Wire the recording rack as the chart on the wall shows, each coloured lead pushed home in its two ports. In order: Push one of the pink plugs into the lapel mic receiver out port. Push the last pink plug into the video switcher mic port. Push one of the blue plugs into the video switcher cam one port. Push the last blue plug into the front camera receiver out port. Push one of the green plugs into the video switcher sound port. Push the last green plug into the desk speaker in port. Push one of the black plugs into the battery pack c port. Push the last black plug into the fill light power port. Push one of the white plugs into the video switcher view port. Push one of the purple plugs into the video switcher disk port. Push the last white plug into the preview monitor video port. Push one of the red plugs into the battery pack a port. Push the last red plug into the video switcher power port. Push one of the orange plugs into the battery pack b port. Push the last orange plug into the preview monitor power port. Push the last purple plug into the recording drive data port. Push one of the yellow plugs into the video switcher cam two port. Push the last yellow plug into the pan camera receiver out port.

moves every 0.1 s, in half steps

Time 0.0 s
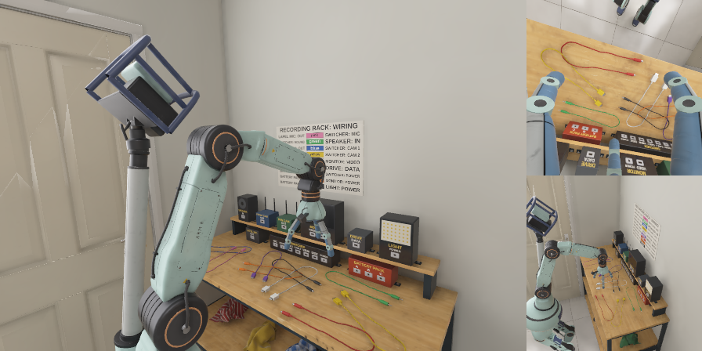C509 R535590457500600500445500584142t500418647i571541647m429541647e472505402

hold
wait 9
R500508500
R498524499e500522500
R498536499e498542499
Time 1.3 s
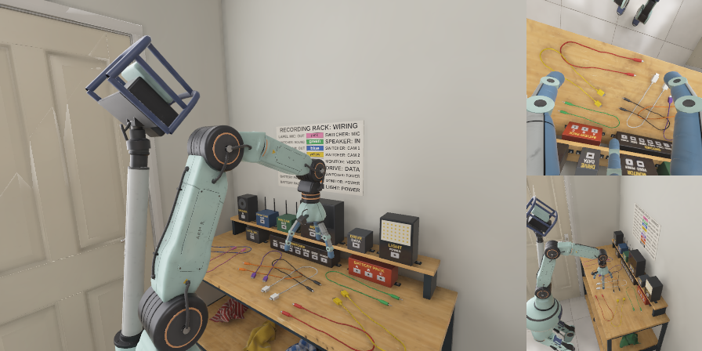C509 R535593458500600500445500584142t500418647i571541647m429541647e472507402

R497538498e498552499
R500526500e498538499
R503514502e500520500
hold
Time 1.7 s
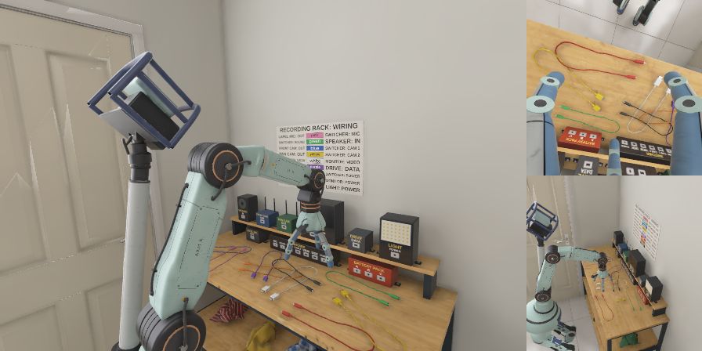C509 R535599457500600500445500584142t500418647i571541647m429541647e471515402

hold
hold
hold
R514528499503516499500t500502500i498499500m502499500
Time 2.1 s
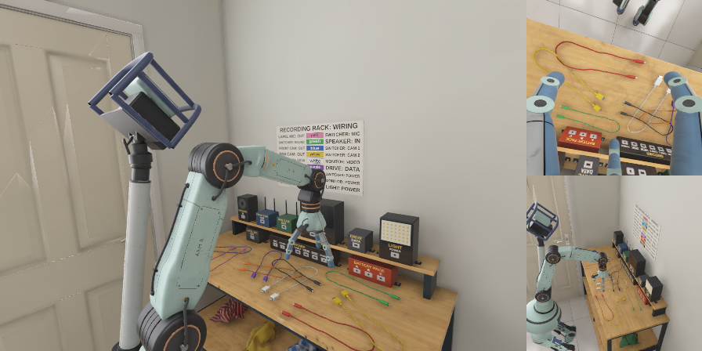C509 R536599457500600500447500585142t500418647i571541647m429541647e472515402

R529554498504536500500t500512500i490494500m510494500
R529554498505558499500i490494500m510494500
R522542498507576495500t500510499i491495499m509495499
R517536498509584492500t500507499i491495499m509495499
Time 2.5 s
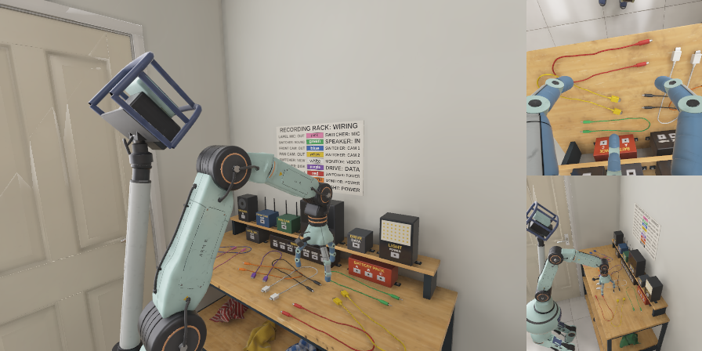C509 R541611457504600504492496600121t500431646i559534647m441534647e475517404

R517536498509586492500t500506500i490495500m510495500
R520538497508586491500t500506500i489494500m511494500
R522540498505580491500t500506500i489494500m511494500
R512526500503550495500t500507500i490494500m510494500
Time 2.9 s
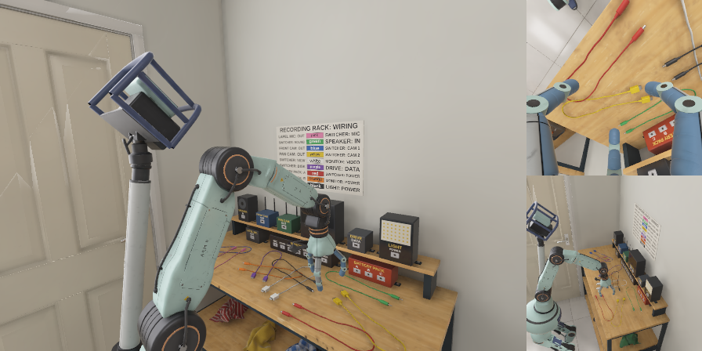C509 R546619457512599504549490586096t500439646i546527646m454527646e477518405

Rt500508500i490494499m510494499
R498500499501502498500t500508500i490494495m510494495
Rt500509500i490494491m510494491
Rt500509500i488493487m512493487
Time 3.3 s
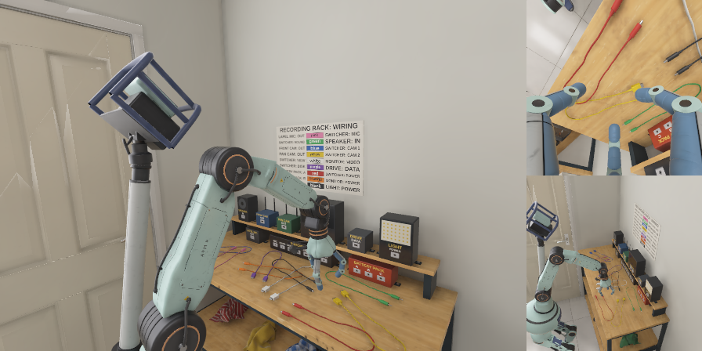C509 R546619457514599504552489585068t500450646i533519640m467519640e477518405

Rt500512496i490494491m510494491
Rt500512492i491494495m509494495 B500502501
Rt500512489i497498498m503498498 B500505502
Rt500512490i496498499m504498499 B499509503
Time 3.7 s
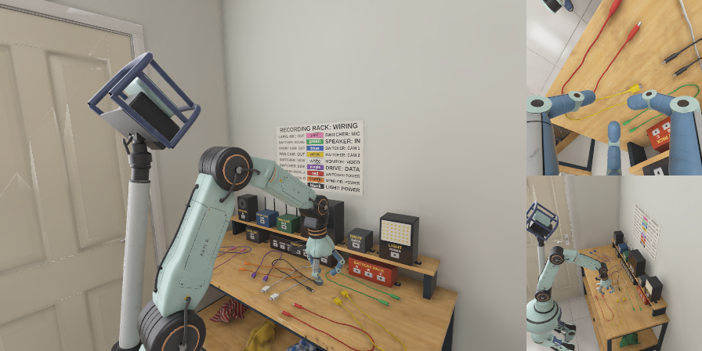C509 R545619458514599505552489585044t500465637i524514633m476514633e476518406

Rt500510494 B499513505
Rt500507497i498499500m502499500 B499516507
Rt500499502i497498499m503498499 B499519508
Rt500501500i490494494m510494494 B498522509
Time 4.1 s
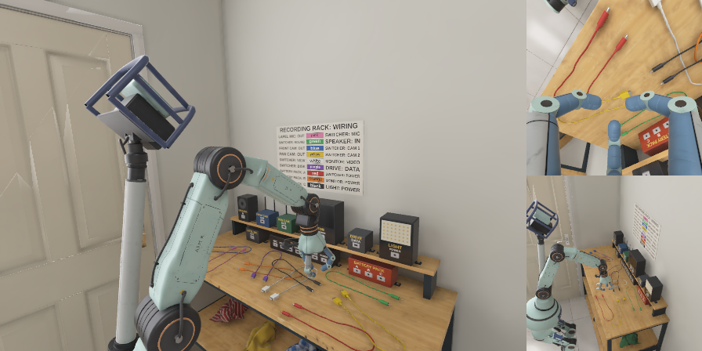C509 R539619466513599505550489586035t500472634i521512632m479512632e472518412

Rt500499499i500500501m500500501 B498525510
Rt500504498 B498528511
Ri505503503m495503503 B498530512
Rt500502500 B498532513
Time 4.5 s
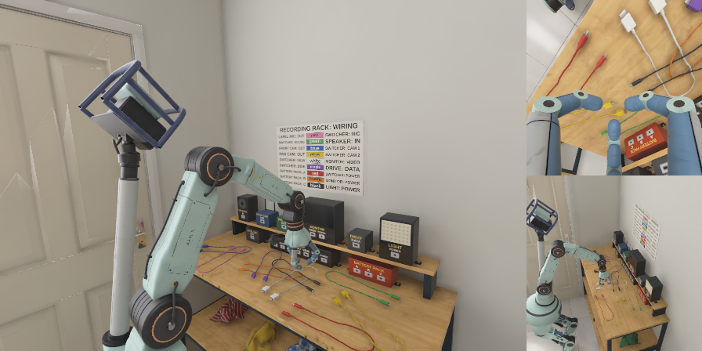C509 R528619479513599505547489588033t500475632i521512633m479512633e463518422

B497533514
B497535514
B497537515
B497538515
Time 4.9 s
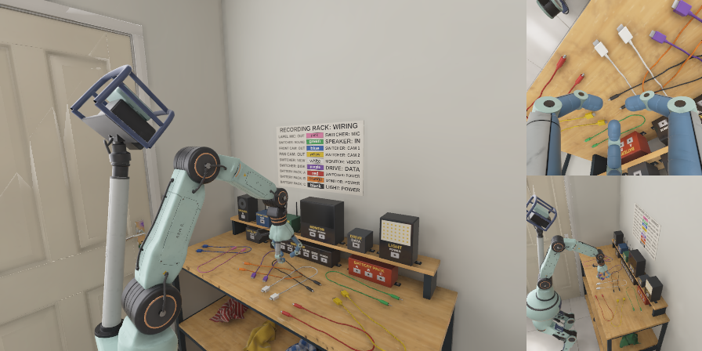C509 R513619495513599506543489590034t500475633i521512633m479512633e452518435

B497538516
B497538515
B497538515
B497537515
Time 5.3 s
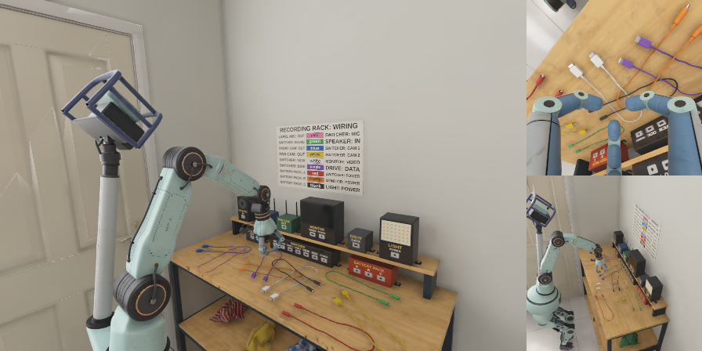C509 R497619511513599506538489592034t500475633i521512633m479512633e439518448

B497536515
B497535514
B497534514
B498532513
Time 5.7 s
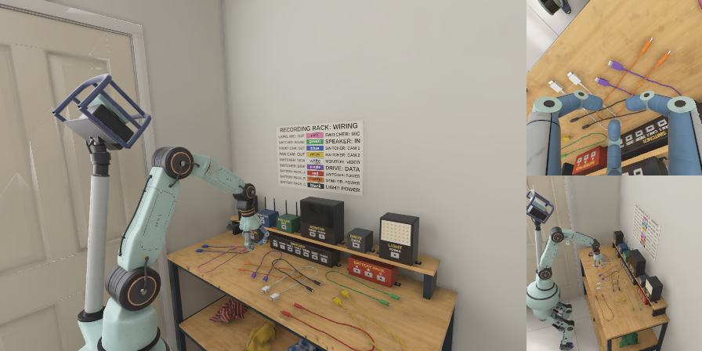C509 R482619525513599507534489593034t500475633i521512633m479512633e426518459

B498529512
B498526511
B498524510
B498522509
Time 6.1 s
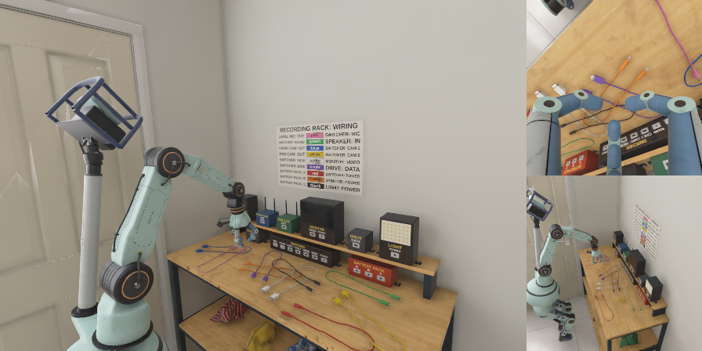C509 R470619535512599507531489594034t500475633i521512633m479512633e416518468

B499519507
B499515506
B499511505
B500508503
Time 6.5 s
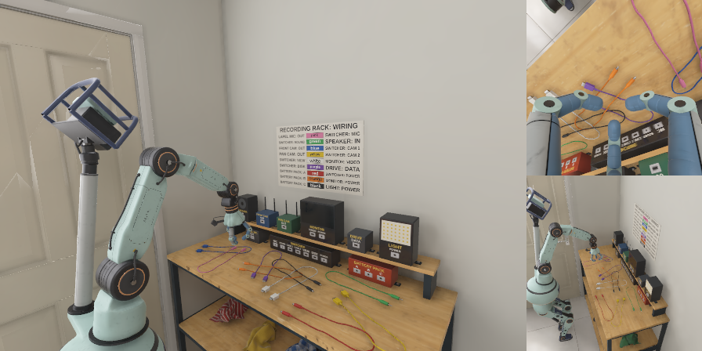C509 R464619540512599508530489595034t500475633i521512633m479512633e410518473

hold
hold
R503500499
hold
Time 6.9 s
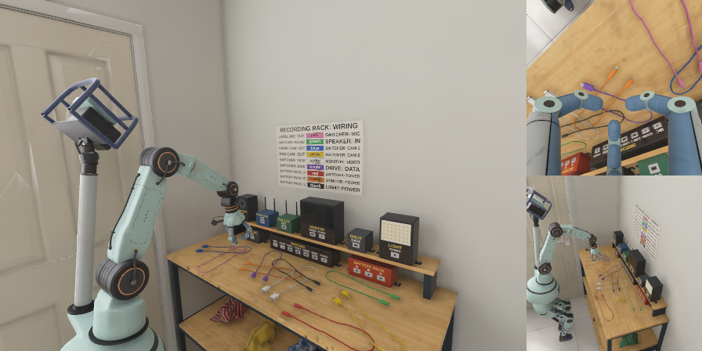C509 R464619540512599508530489595034t500475633i521512633m479512633e410518474

hold
R491512541
R481522581
R474528610
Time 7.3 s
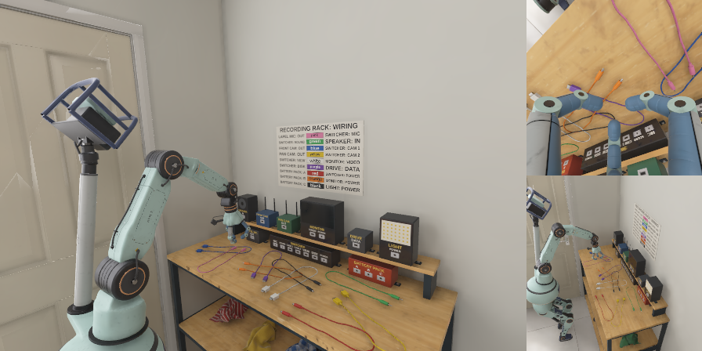C509 R461622552512599507530490595034t500475633i521512633m479512633e412521479

R472528618
R469526623
R469526623
R472534622
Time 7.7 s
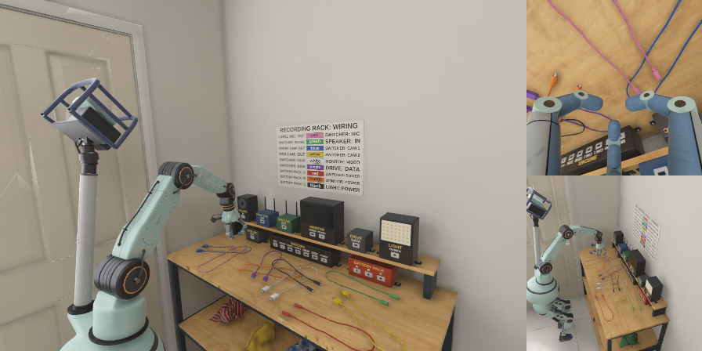C509 R455628579512599507530490595034t500475633i521512633m479512633e414533498

R474542619
R479552601
R486560582
R492558551
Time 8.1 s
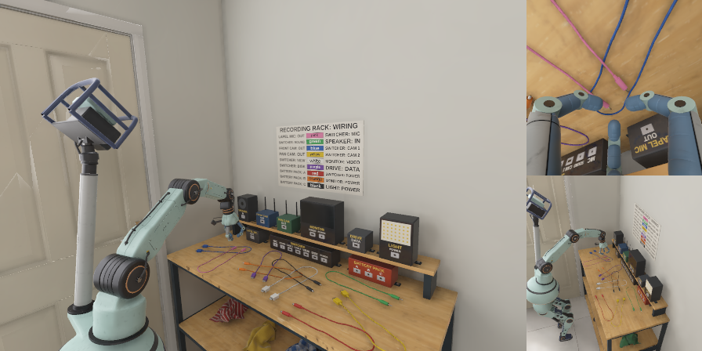C509 R451640600512599506530490595034t500475633i521512633m479512633e415553515

R497550521
R501528507
R502508501
hold
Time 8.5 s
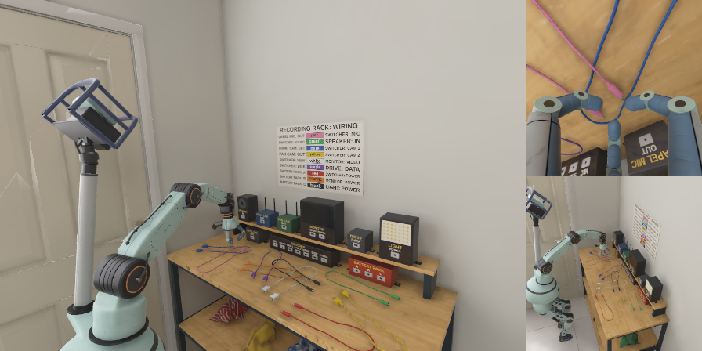C509 R451645601512599507530489595034t500475633i521512633m479512633e415558518

hold
R500500500
hold
R500510500494490506500t500503499i498499499m502499499
R501524503485474519500t500505498i495497497m505497497
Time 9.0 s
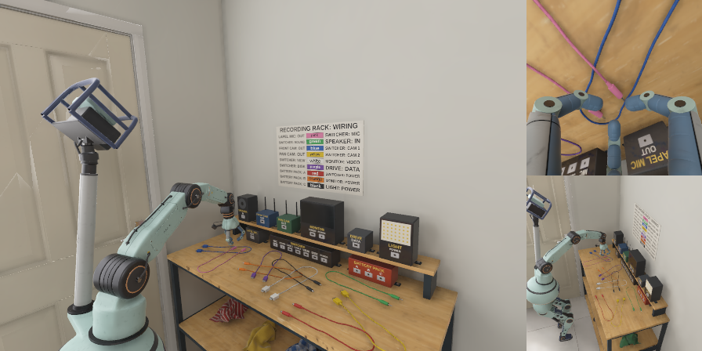C509 R450646601510599506527491596033t500475633i521512632m479512632e416559519

R501536503485474522500t500502499i498499499m502499499
R500538500493486512500t500499501i501500501m499500501
R498532499m498501502
R498524499
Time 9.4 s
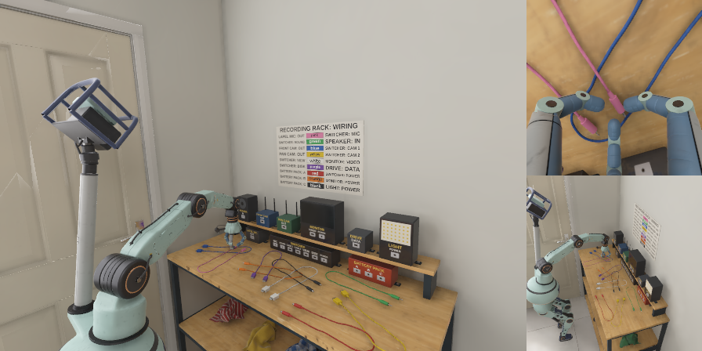C509 R450653601500600500515500599030t500477632i520511632m480511632e419570523

R500520500
R502516501
R500510500
hold
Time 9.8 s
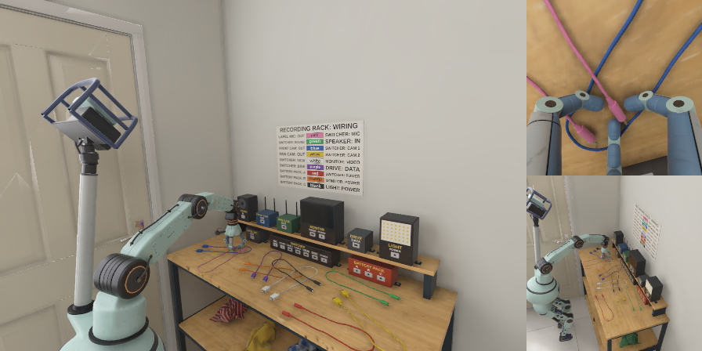C509 R450657601500600500515500599031t500476633i520511632m480511632e419571523

hold
R500502500
hold
Rt500506500i496498500m504498500
hold
Ri496498500m504498500
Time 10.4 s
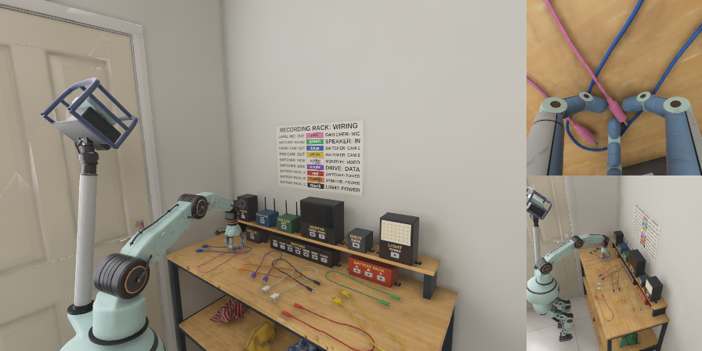C509 R450657601500600500515500599023t500482632i517510632m483510632e419571523

Rt500503500i496498500m504498500
Rt500503500i496498500m504498500
Rt500503500i496498500m504498500
Rt500501500i500501500m500500501
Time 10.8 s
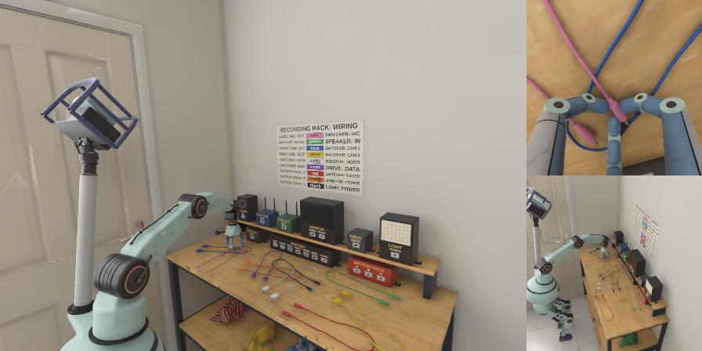C509 R450657601500600500515500599016t500484633i515508633m486508633e419571523

Rt500500499i497499498m502499498
Rt500502497i495497496m504497496
Rt500502498m505497497
R503496502t500503499i495496497
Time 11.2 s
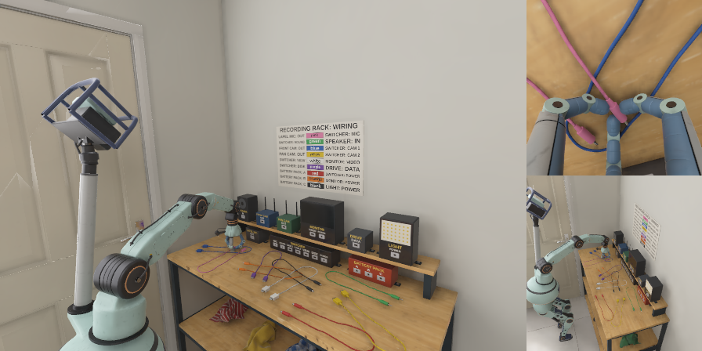C509 R450657601500600500515500599014t500485631i514508631m488506630e419571523

R508488502m503500500
R516488504m502501500
R525494505
R525504505
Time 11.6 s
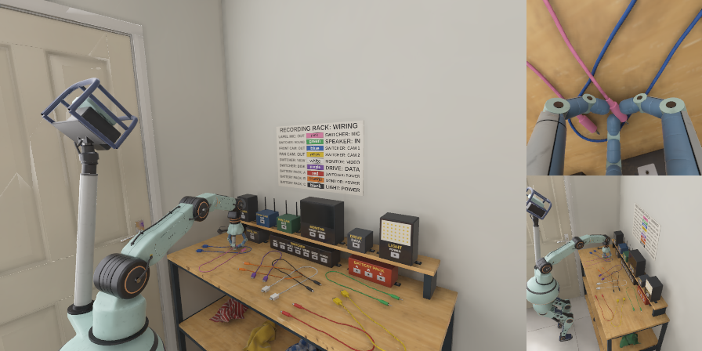C509 R454655602500600500515500599013t500485632i514508632m488506631e421574524

R519510504i495496497
R510510503
R503506502
hold
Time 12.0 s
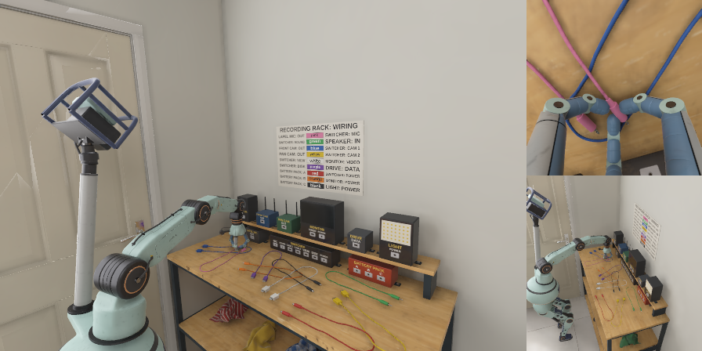C509 R456657603500600500515500599013t500485632i514508632m488506631e422578524

hold
Rt500502499i496496498
Rt500501500i499499500m501500500
Rt500499500i501501500m499501500
Rt500497500i503502500m497502500
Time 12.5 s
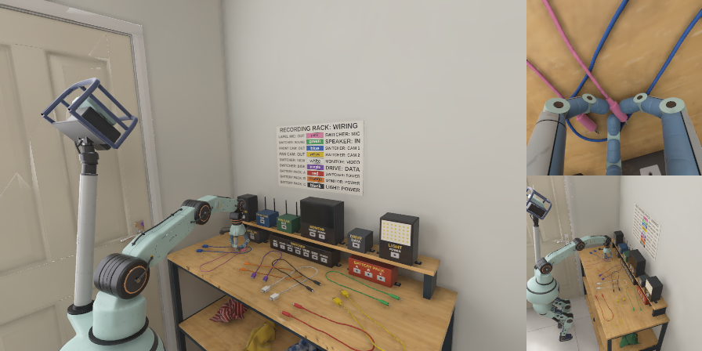C509 R456657602500600500515500599014t500485632i515509633m488506631e422578524

Rt500494500i504502499m495503500
Rt500491500i508504500m490506501
Ri505503500m492505501
hold
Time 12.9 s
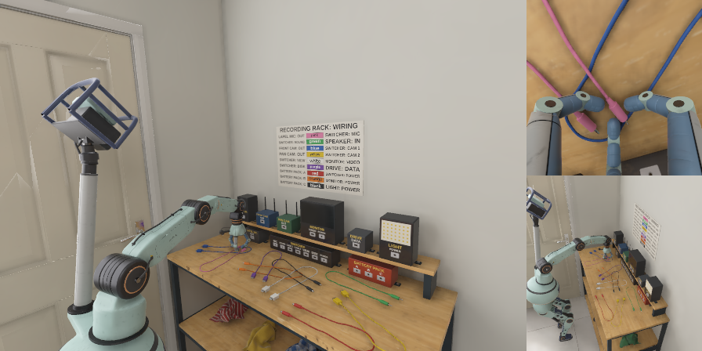C509 R456657602500600500515500599031t500476632i521512632m480511632e422578524

Rm498502501
hold
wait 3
R500498500
hold
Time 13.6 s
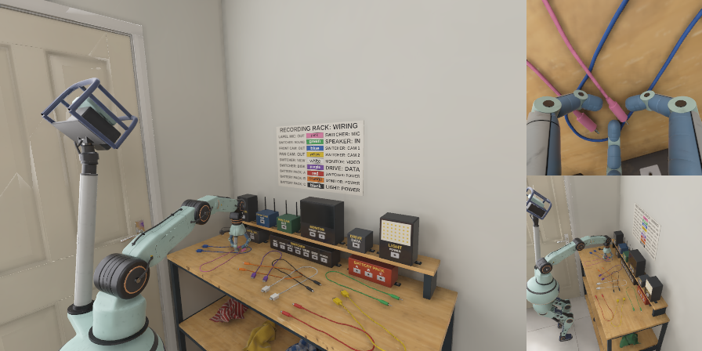C509 R456656602500600500515500599034t500475632i522513632m478512632e422578524

R500496500
R500490500
R500480500
R500470500501502498500
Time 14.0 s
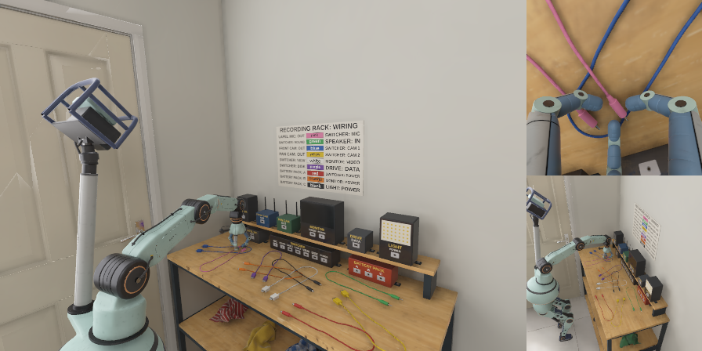C509 R456654603500600500515500599034t500475632i522513632m478512633e422577524

R499456502510506487500
R497450501517510478500
R497464498513506485500
R498488499506502494500
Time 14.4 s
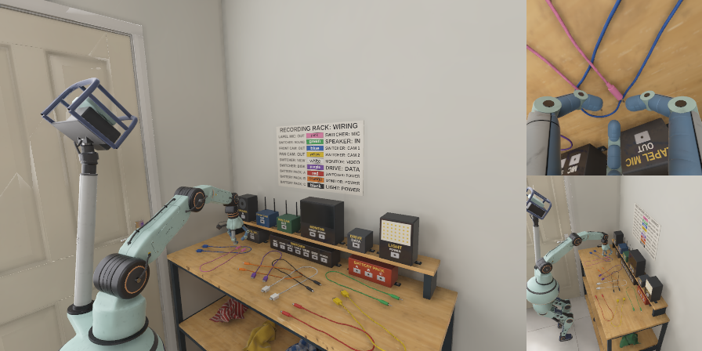C509 R456645603511599509519489598034t500475632i522513632m478512633e418562519

hold
R499500502
R498500499t500501500m501500500
R494510490500494500500t500503499i497498498m504498498
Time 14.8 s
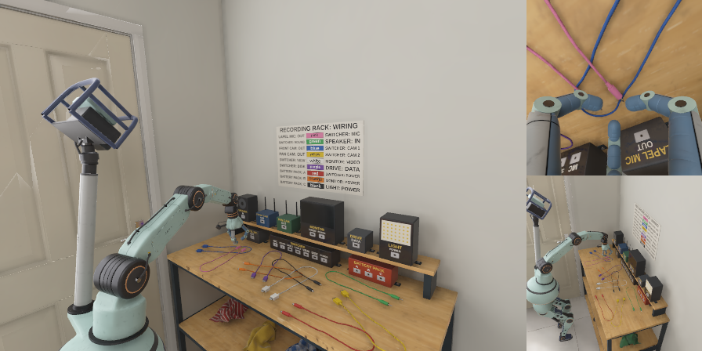C509 R456645603512599509520489597034t500475632i522513632m478513633e418561519

R491524483500490500500t500501500i500500501m501500500
R491530483500492500500t500502500i498499499m502498499
R492532486498494499500t500504499i496497498m504497498
R496530491t500500501i500500501m499500501
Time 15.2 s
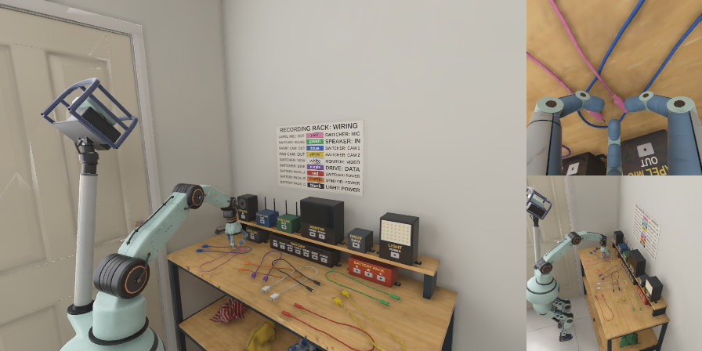C509 R454651599511599509514489598028t500478632i519511631m481511631e417558518

R499526497
R500520500i502501502
R500516500
R500510500
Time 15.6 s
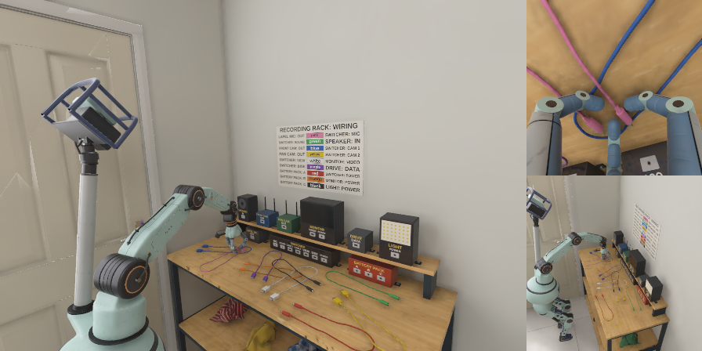C509 R454656599511599509513489599030t500477633i520511633m480511633e418560519

hold
hold
Rt500505501i495498500m505498500
hold
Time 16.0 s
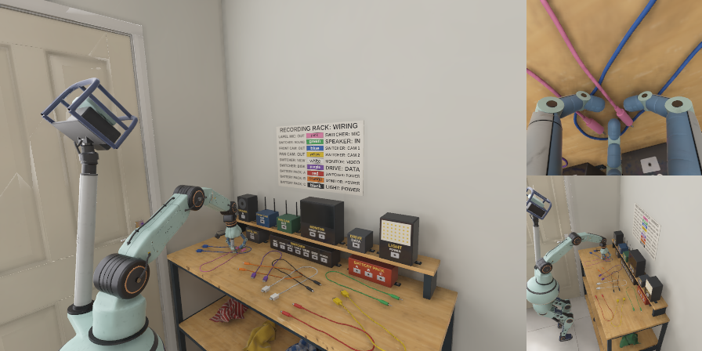C509 R454656599511599509513490599026t500479632i518511633m481511633e418560519

Ri495497500m505497500
Rt500504500i495497500m505497500
Ri496497500m504497500
Rt500504500i495497500m505497500
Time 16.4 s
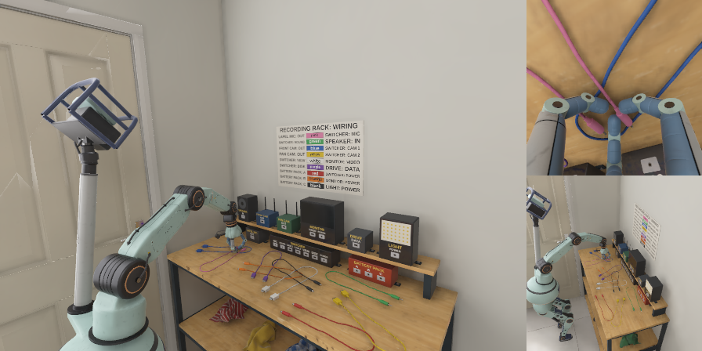C509 R454656599511599509513490599015t500483633i513507633m487507633e418560519

Rt500504500i495497500m505497500
Rt500504500i500500499m501500499
Rt500504500
Rt500505500m500501499
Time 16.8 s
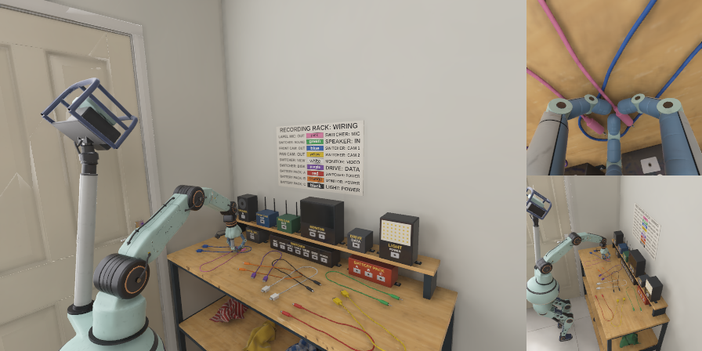C509 R454656599511599509513490599011t500488633i513507633m488507633e418560519

Rt500505500
Rt500505500
Rt500505500
Rt500505500
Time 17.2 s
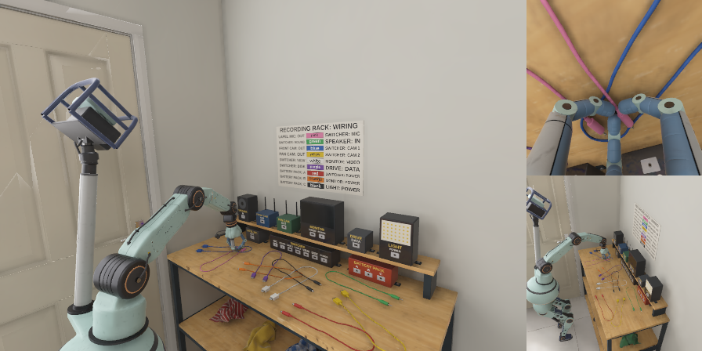C509 R454656599511599509513489599008t500493633i513508633m488507633e418560519

Rt500505500
Rt500506500
Rt500502499i498499499m502499499
Rt500504496i493496496m507496496
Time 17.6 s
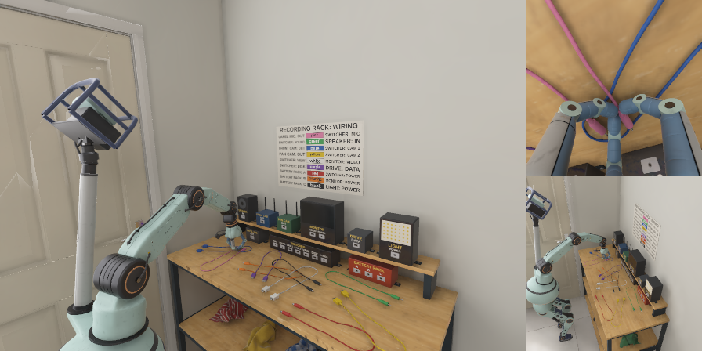C509 R454656599511599509513489599005t500497633i513508633m489507632e418560519

Rt500507494i489493493m511494493
hold
R500498500t500505496i493495495m506497496
R500486500
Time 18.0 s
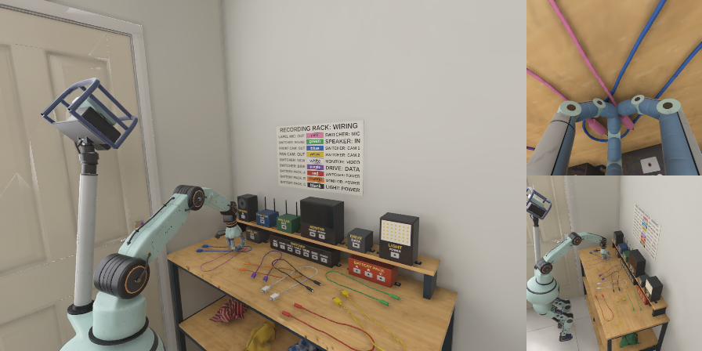C509 R454656599511599509513489599001t500497632i511507632m491505631e418560519

R500472500
R500458500i493495496m505497497
R500450500t500503498i496497498m503499499
R500466500
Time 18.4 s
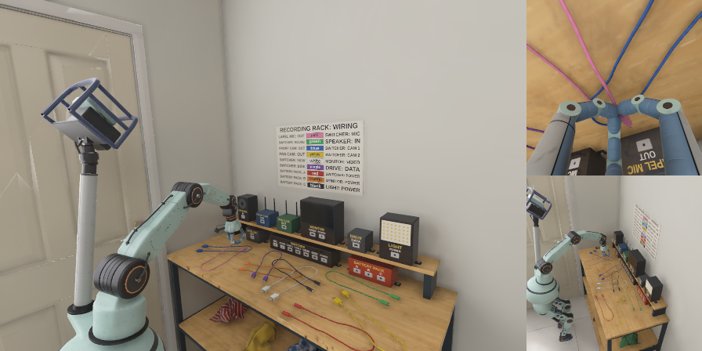C509 R454647599512599509513489599002t500497633i511507632m491505631e417557517

hold
Rm503498498
hold
hold
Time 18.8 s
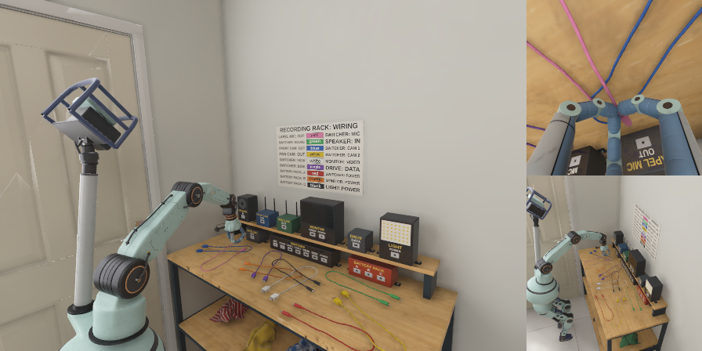C509 R454646599511599509513489599002t500497633i511507632m491505632e417556517

R480476482502500501500
R462450462503500499500
R448432445506502497500
R441430439510504494500
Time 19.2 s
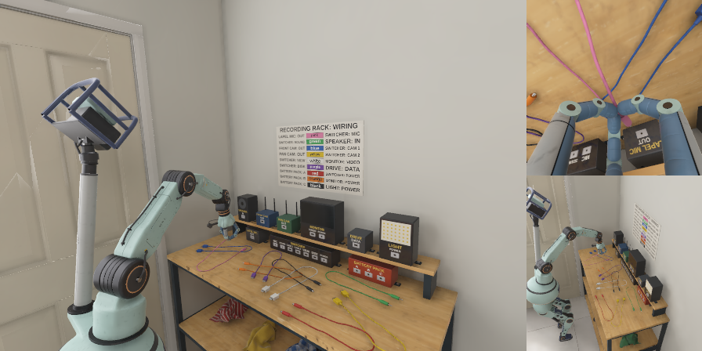C509 R445636591513598513514485598002t500497633i511507632m491505632e413543509

R438428435511504493500
R435430436510504494500
R443438442507504495500
R455450454505504496500
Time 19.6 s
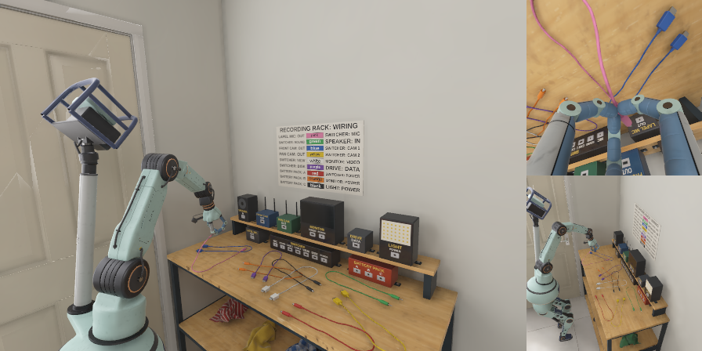C509 R432621577519596521516476596002t500497633i511507632m491505632e404524490

R474472474503502499500
hold
hold
hold
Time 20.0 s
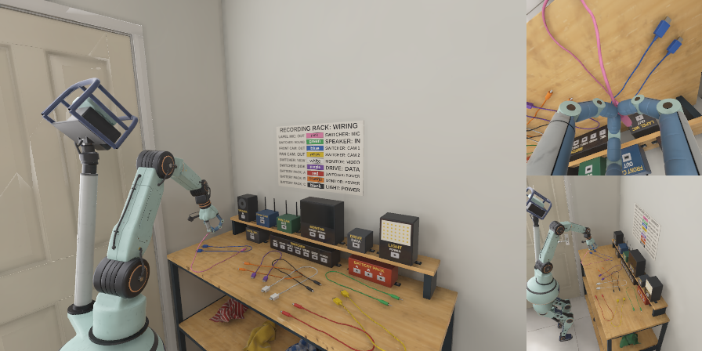C509 R430619575519596521516475596002t500497633i511507632m491505632e402521485

hold
B501500500
B509499500
B522498500
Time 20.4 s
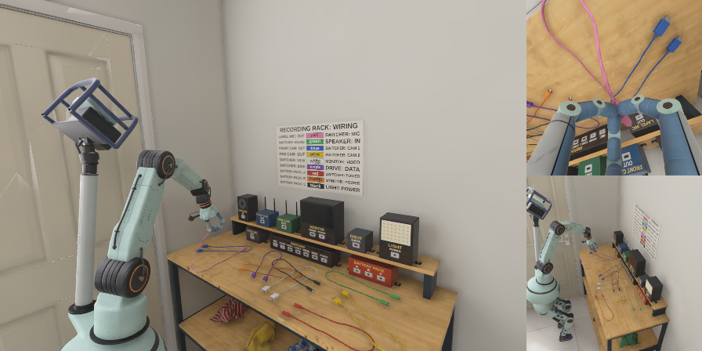C509 R432618577519596522516475595002t500497633i511507632m491505632e403521486

B530497500
B527497500
B515499500
hold
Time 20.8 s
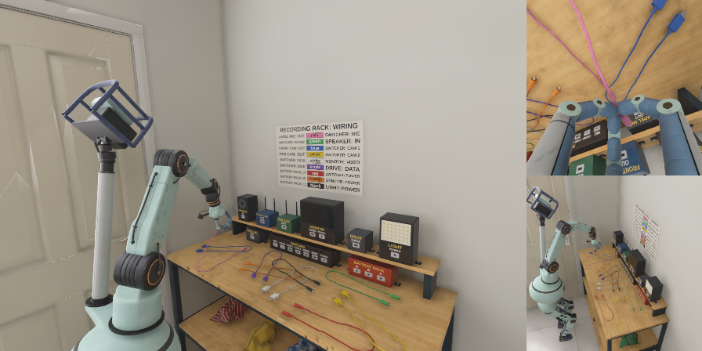C509 R440619584519596521516476596002t500497633i511507632m491505632e411521494

hold
hold
hold
hold
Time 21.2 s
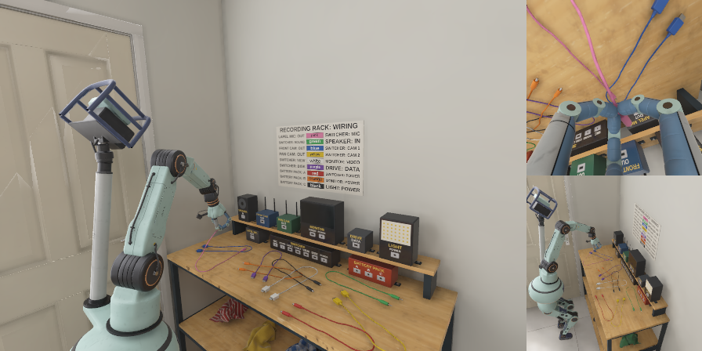C509 R439619583519596521516476596002t500497633i511507632m491505632e410521493

hold
R515522518
R535546540
R548564557
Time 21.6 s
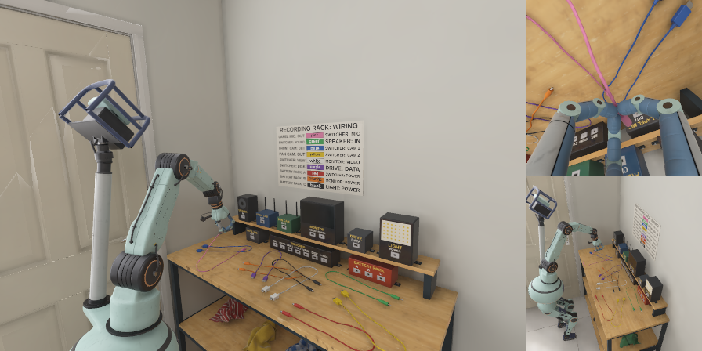C509 R444626589519596521516476596002t500497633i511507632m491505632e412525499

R551570564
R551572564
R552570562
R549560555
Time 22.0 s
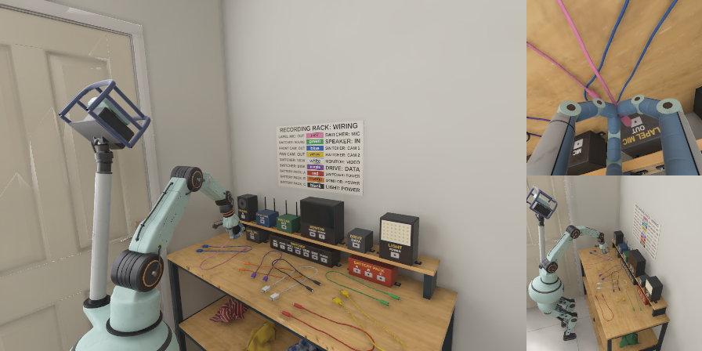C509 R455641603519596520517477596002t500497633i511507632m491505632e419540514

R542548547
R532536537
R524526527
R514514515
